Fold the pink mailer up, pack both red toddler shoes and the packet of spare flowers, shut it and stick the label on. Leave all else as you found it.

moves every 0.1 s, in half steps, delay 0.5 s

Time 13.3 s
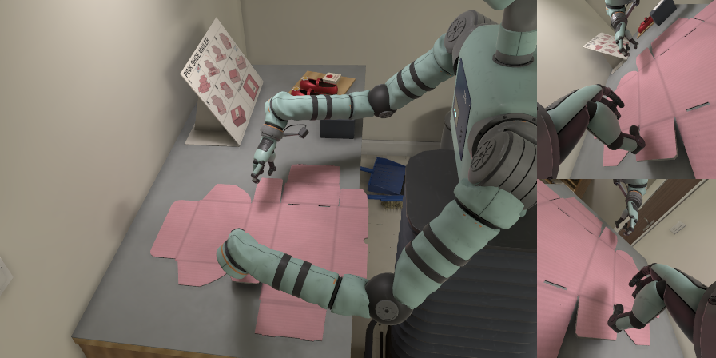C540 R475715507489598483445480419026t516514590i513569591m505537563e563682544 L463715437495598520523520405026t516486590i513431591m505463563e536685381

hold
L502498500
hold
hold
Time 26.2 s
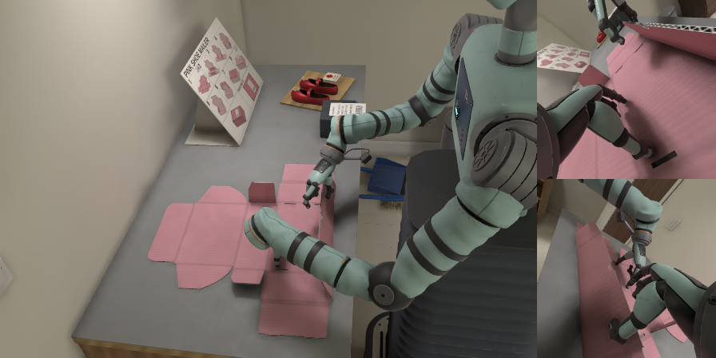C540 R512716480489597478424477439045t509499597i513575598m505537562e590694546 L483730456500600501497501400059t515510602i515415605m505463563e538688391

R560492575518480489500t502503499 Lt502495501
R564498576518482491500 Li500511502
R563502574518482493500e550450557
R554516558521486498500e552468533
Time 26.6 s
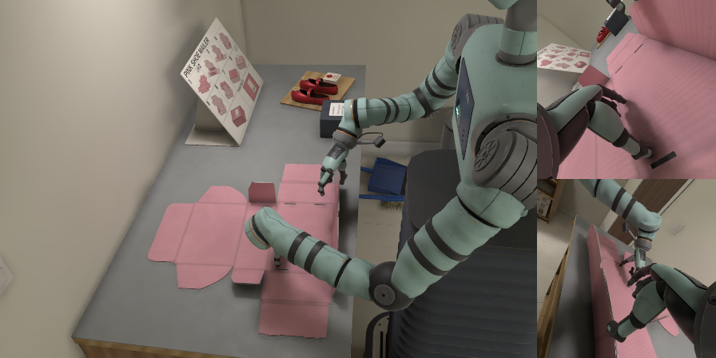C540 R521709487495599484428485433046t510498600i513576599m505537562e594691552 L483730456499600501497501400058t514510602i514415605m505463563e538688391

R540534537521488506500e554492507
R524556513521492517500 Lt502495500
R511574496522496525500
R502576492521498527500
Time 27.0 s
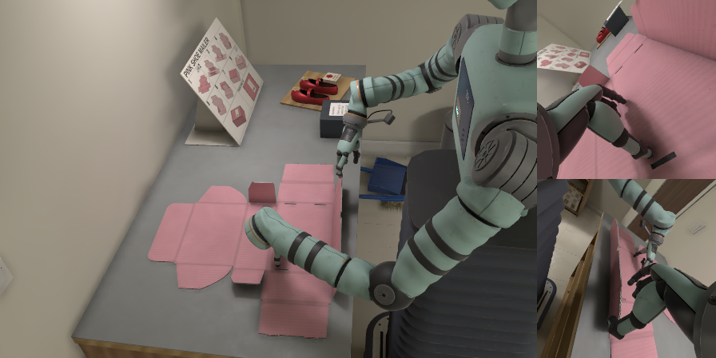C540 R534707504502600497437499422042t512502599i513576599m505537562e599680568 L483730456499600501497501400058t513510602i514415605m505463563e538688391

R495570495519498526500 Lt502496501
R496542497513498517500 Li501511502
R498514498
hold
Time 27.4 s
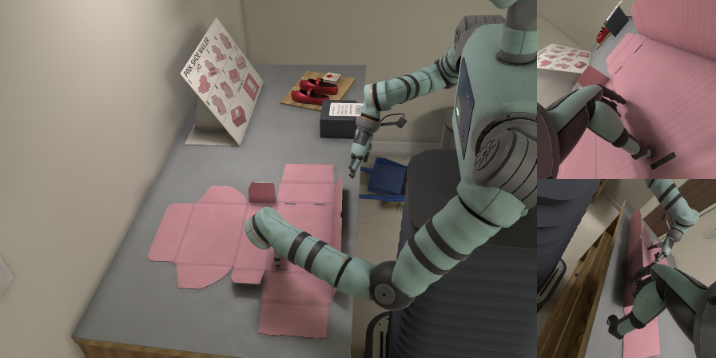C540 R542717511493599513443506418042t512502598i513576599m505537562e612679569 L483730456499600501496501400058t513510602i513415605m505463563e539688391

R498498500
hold
hold
hold
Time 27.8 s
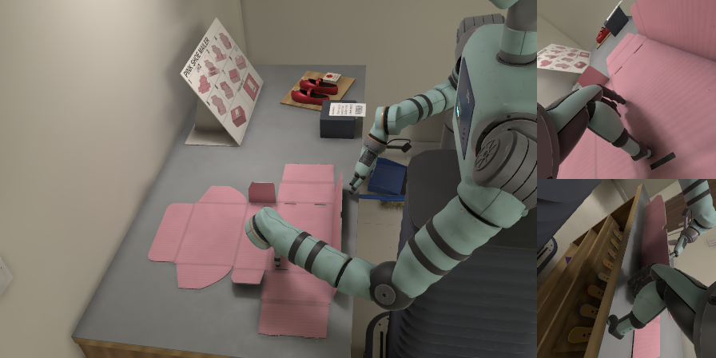C540 R541730510478595523443507418042t512502598i513576599m505537562e622686560 L483730456499600501497501400058t513510602i513415605m505463563e539688391

hold
Li500511502
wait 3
Li501511502
R496498501 Lt503496500
R479496514
R457494530
R443490531497496495500
R434484521492492490500e427484526 Lt503496501
R432480505489488483500e411486519 Lt504496501
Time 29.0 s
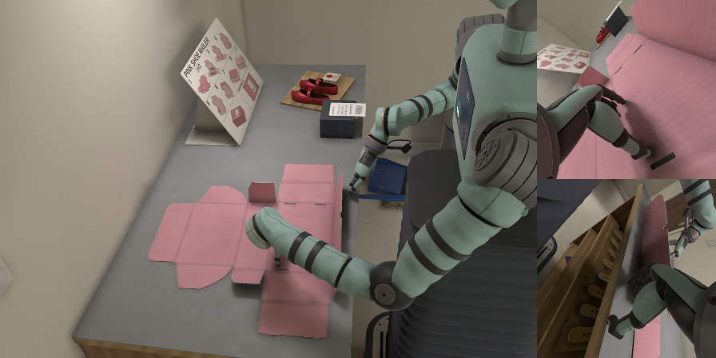C540 R541729510478595523443507418042t512502598i513576599m505537562e622686560 L483730456499600501496501400058t513510602i513415605m505463563e539688391

R431480490488484479500
R436484475488482477500i499501500
R443486460488482477500i499502500
R456488446489482475500
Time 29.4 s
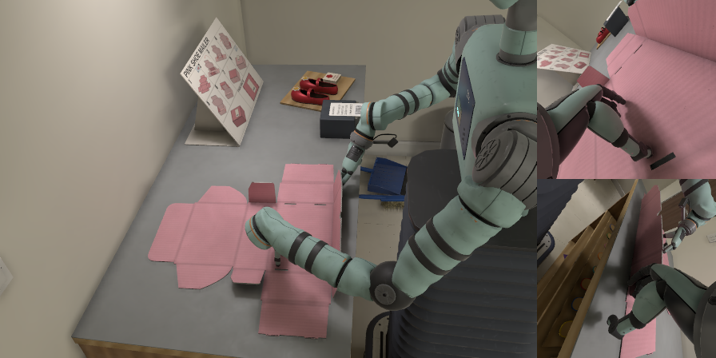C540 R529728516481596520446507416041t512502598i513576599m505537562e610683566 L483730456499600501496501400058t513510602i513415605m505463563e539688391

R472492437489482475500
R491498435491482474500
R507504436491482474500
R521508445493482474500
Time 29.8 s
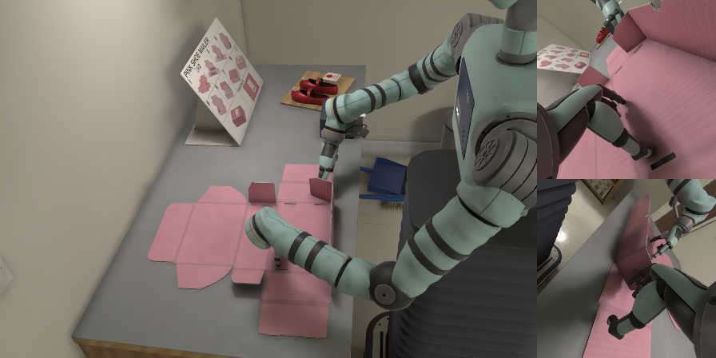C540 R516725511496599510458507409041t512502598i513575600m505537562e587679566 L483730456499600501496501400058t514510602i513416605m505463563e539689391

R529510457495484476500i501501500
R522506474497490485500
hold
hold
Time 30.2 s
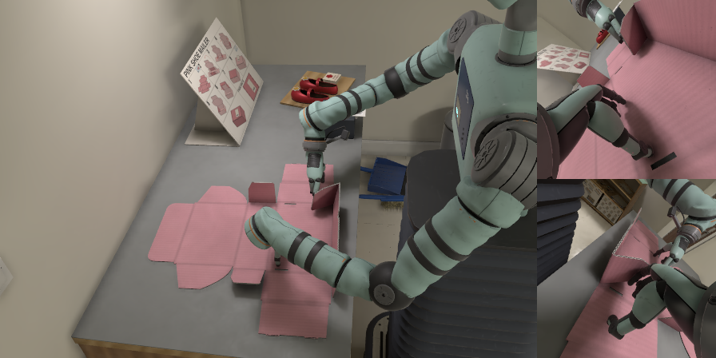C540 R514724499513599504471507404042t512502598i512576599m505537562e574678560 L483730456499600501496501400057t514510602i513416605m505463563e538688391

hold
R500498498
Ri500500499
hold
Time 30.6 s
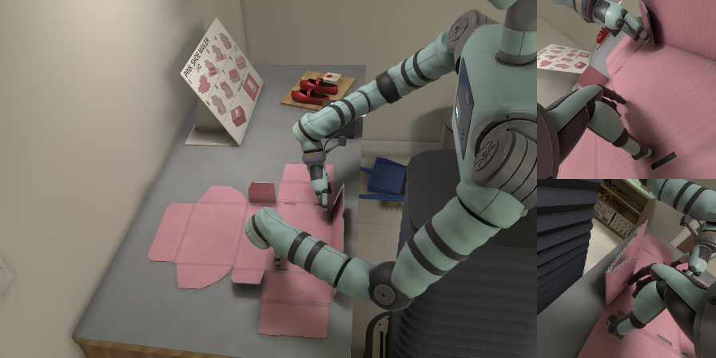C540 R519726491526597502482507402042t513502598i513577599m505537562e568679555 L483730456500600501496501400057t514509602i513416605m505463563e538688391

hold
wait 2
Ri500500501
R502498498
hold
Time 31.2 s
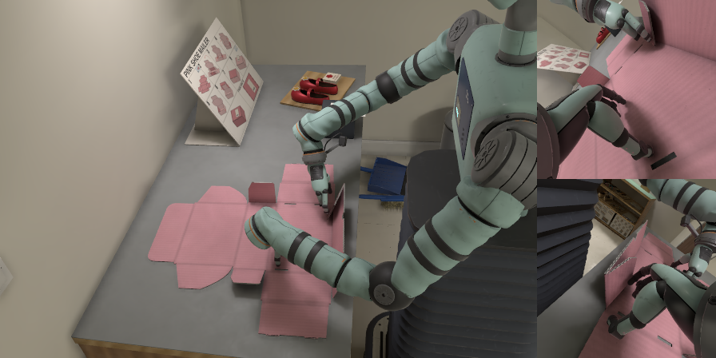C540 R519726491526597502482507402042t513502598i513577599m505537562e568679555 L483730456500600501496501400057t514509602i513416605m505463563e538688391

Ri501500500
Ri501500500
Li500511502
hold
hold
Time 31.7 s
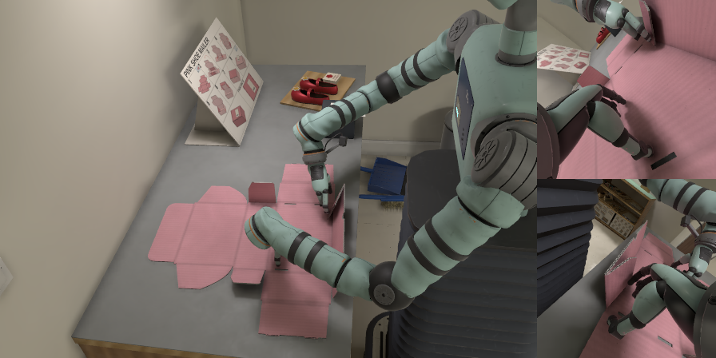C540 R519726491526597502482507402042t512502598i512577599m505537562e568679555 L483730456500600501496501400057t514509602i513416605m505463563e538688391

R469498502t500505494i500495494e483500484
R437494508
R424492513i499495494
R420488521t500503496i500497496
R423486529499502504500t500502500i500496499
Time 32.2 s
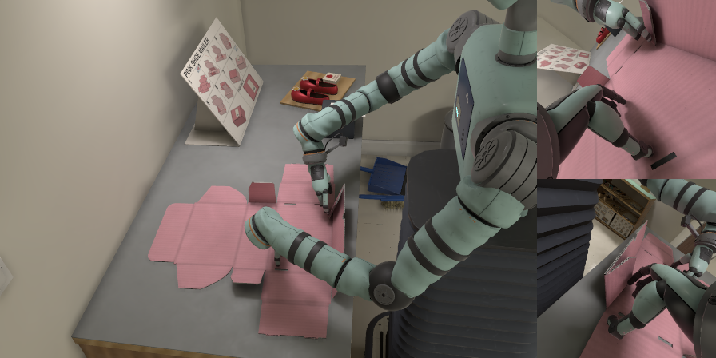C540 R519726491526597502482507402042t513502598i513577599m505537562e568679555 L483730456500600501496501400057t514509602i513415605m505463563e538688391

R433486539497504505500t501507500i501493498m501500498
R463492554493510513500t500501500i500499500m501500500
R494498562489516522500t500500498
R509502567487520526500 Li499511502
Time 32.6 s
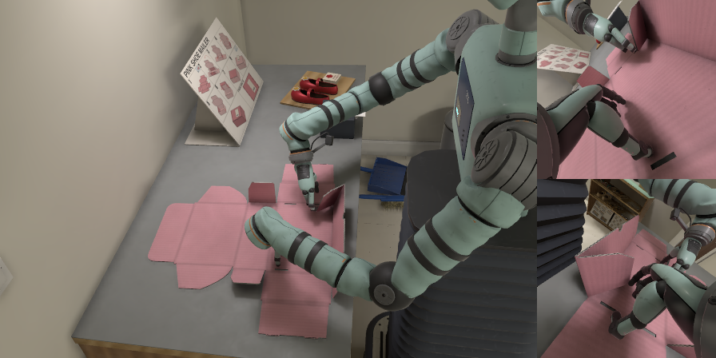C540 R508726493526596502482507402034t513507593i513571594m505537562e561676550 L483730456499600501496501400057t514509602i513415605m505463563e538689391

R511502567485520523500t500499499i500502500
R506504573485520522500
R500506580488522518500
R497506587491522516500
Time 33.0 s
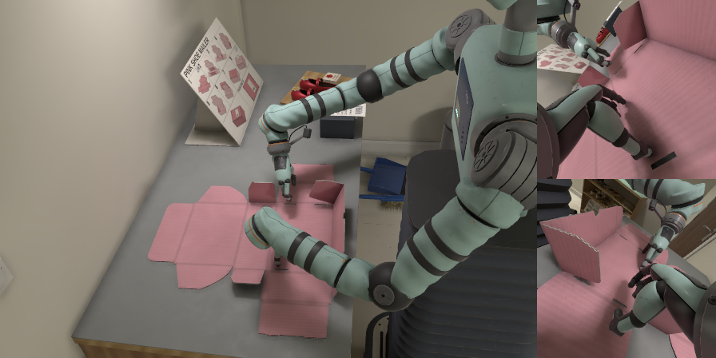C540 R494724501522598498478503403027t513512592i513565591m505537561e555672549 L483730456500600501496501400057t514509602i513415605m505463563e538689391

R496508589493522515500
R497516575494518509500
R499524553497512505500
R499516526499506504500
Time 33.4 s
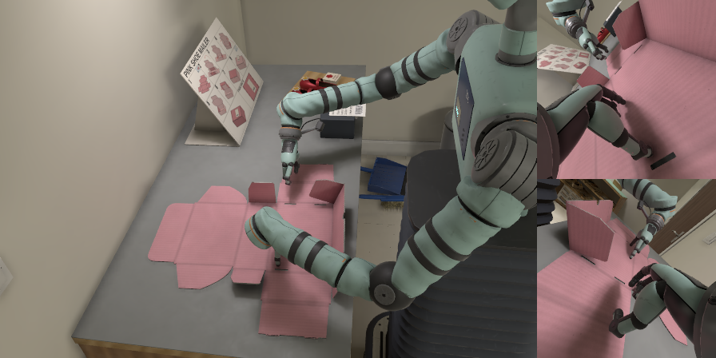C540 R495724519500599484462485409030t513510591i513569592m506537562e573678560 L483730456499600501496501400057t514509602i513416605m505463563e538689391

hold
Li501510502
hold
hold
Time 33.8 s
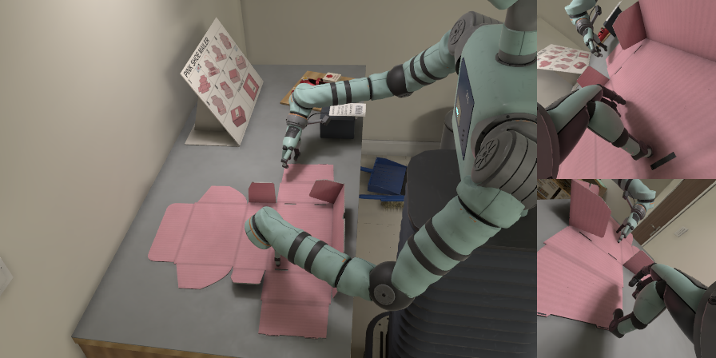C540 R495727535490597479452477415031t513510591i513569592m506537562e579679562 L483730456499600501496501400057t514509602i513416605m505463563e538689391

hold
hold
hold
hold
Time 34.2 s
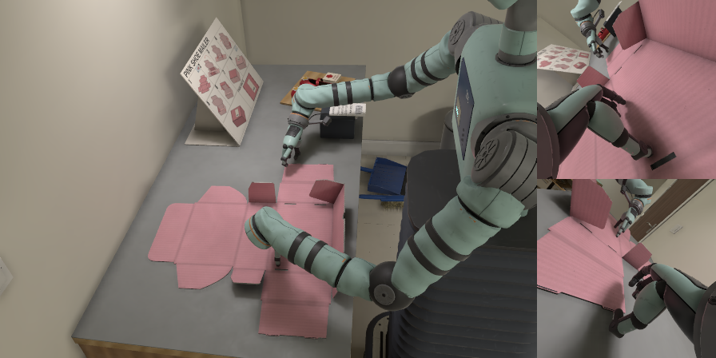C540 R494729539487597479450476417031t513510591i513569592m506537562e580680562 L483730456499600501496501400057t514509602i513416605m505463563e538689391

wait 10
Li500511502
hold
hold
hold
hold
hold
hold
hold
R500512498
R501524496500502500500
R500518490
R499504485
R498504481
R496502479
R496496481
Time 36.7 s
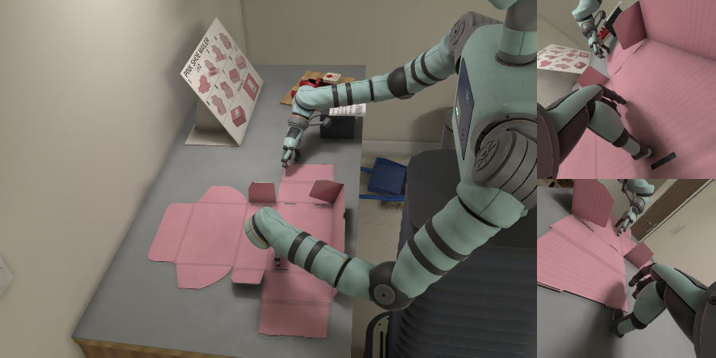C540 R495731539487597479450476417031t513510591i513569592m506537562e580680562 L483730456499600501496501400057t514509602i513416605m505463563e538689391

R497490485t504503500
R497480485
R497472485t505506498
R496466481
